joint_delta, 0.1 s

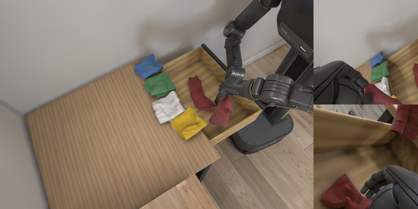R joints 19 22 -60 105 13 -70 31, 388 -1 732, -12 -8 -99, 84 53 -14, 29, tips 13 19 104, 17 60 105, 3 60 105, -10 60 102, -23 62 92. L joints 112 51 -101 97 125 -54 -29, 532 131 1134, 5 -13 -99, -37 92 -14, 0, tips 14 -38 102, 17 -51 105, 3 -47 105, -10 -45 102, -23 -46 92. Torso joints 733. Base. Camera 873 429 1802, -11 -48 -87, -92 38 -9

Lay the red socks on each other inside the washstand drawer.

R523584514524599580402503t500499500i500501500m500501500r500501500l500501500 Lt501487494i499511496m501504498r500500500l500500500
